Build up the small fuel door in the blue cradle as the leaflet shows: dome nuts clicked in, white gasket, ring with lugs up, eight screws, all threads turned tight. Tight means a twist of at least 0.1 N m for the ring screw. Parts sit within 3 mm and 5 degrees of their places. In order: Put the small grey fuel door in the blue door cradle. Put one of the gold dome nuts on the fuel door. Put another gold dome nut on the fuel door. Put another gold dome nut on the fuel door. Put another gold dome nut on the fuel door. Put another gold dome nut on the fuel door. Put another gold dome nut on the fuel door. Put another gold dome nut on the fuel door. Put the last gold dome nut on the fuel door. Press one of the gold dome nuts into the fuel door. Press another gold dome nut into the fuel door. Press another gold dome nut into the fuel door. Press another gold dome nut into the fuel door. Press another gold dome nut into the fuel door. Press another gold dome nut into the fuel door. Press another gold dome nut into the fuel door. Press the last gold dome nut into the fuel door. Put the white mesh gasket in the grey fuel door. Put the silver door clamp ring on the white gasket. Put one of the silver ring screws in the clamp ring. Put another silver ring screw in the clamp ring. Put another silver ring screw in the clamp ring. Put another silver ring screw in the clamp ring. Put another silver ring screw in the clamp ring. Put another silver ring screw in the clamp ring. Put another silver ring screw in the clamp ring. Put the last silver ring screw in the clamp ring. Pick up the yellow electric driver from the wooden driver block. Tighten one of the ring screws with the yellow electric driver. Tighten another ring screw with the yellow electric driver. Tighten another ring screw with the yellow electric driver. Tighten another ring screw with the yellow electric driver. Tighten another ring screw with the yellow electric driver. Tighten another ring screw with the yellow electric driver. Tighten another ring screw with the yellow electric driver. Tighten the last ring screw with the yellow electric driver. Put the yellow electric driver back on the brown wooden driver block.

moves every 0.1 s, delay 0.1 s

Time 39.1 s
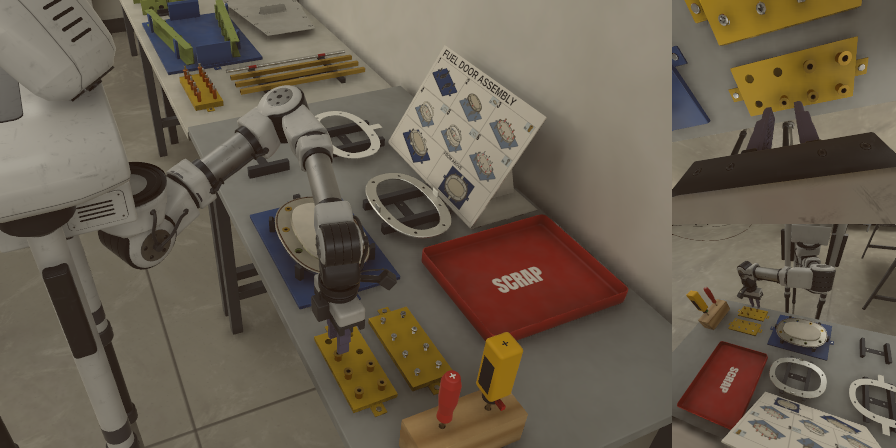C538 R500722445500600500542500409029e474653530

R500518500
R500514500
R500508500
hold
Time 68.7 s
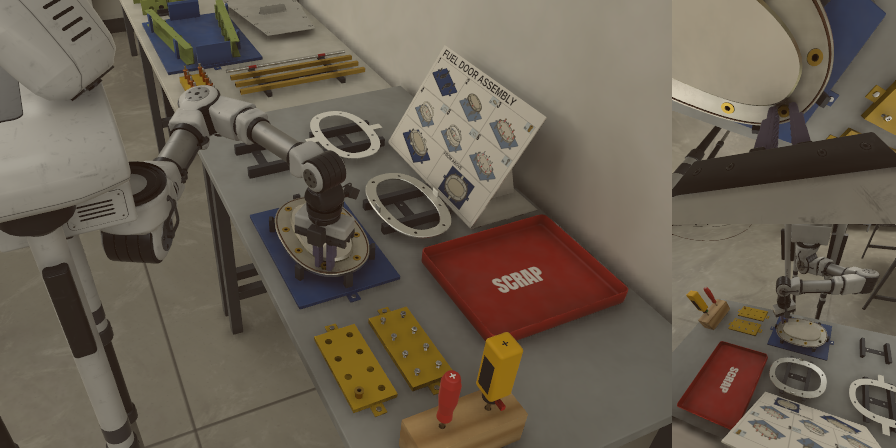C538 R493724498500600500590500456020e427667559

hold
hold
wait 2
R500492499
R501484495500500500503e505495498
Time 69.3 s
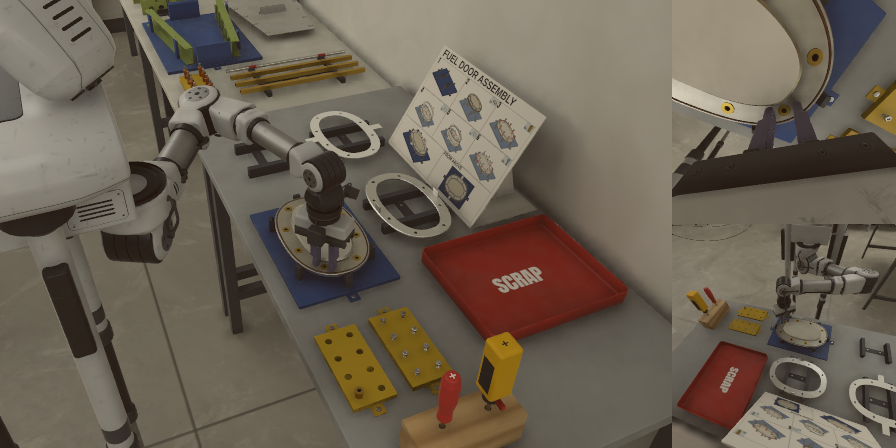C538 R493723498500600500590500456026e427666559

R505484480
R508490464
R510496454
R510499451
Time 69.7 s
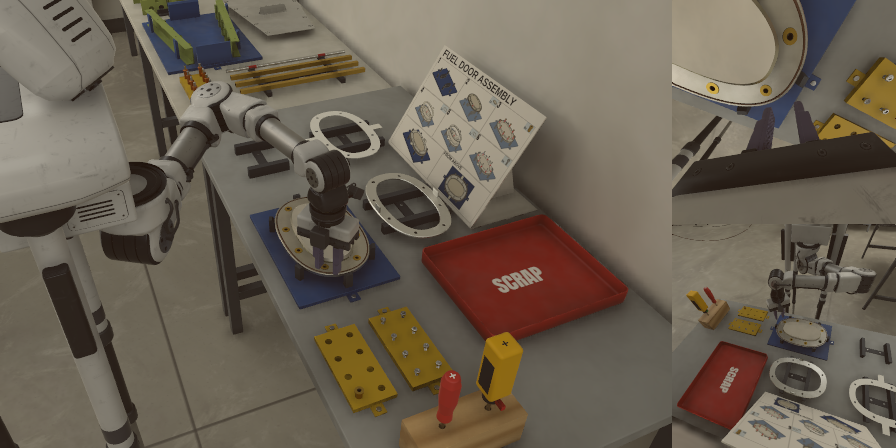C538 R496718485500600500590500456029e439662555

R511500451
R511500451e547495475
R510500450e546497472
R510500450
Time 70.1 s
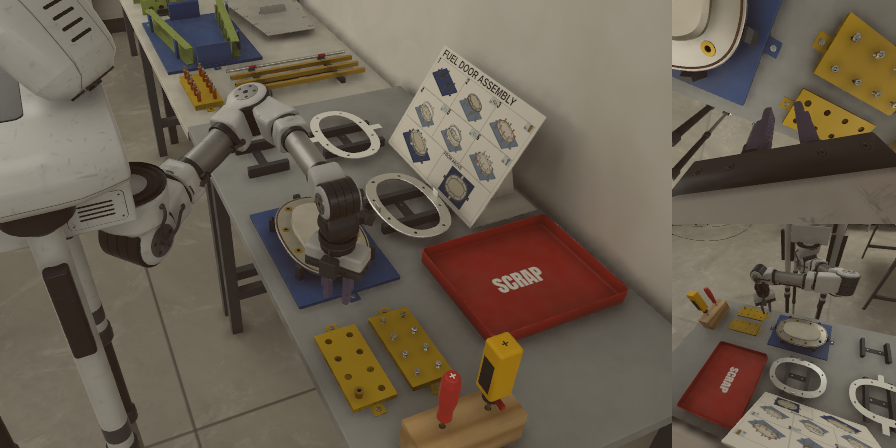C538 R501718464500600500590500457029e460659544

R510500450
R510500451
R510500451
R511500451e534500459
